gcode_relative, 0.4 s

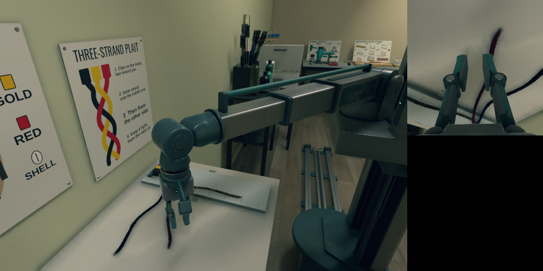R 537 686 832, 0 0 -100, 76 65 0, 21. Base. Camera 314 1060 1271, 34 -83 -43, -93 -37 -2

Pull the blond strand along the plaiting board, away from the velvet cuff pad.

G91 G1 X-50.3 Y-94.8 Z-4.4 A0.0 B0.3 C26.0 S24.9
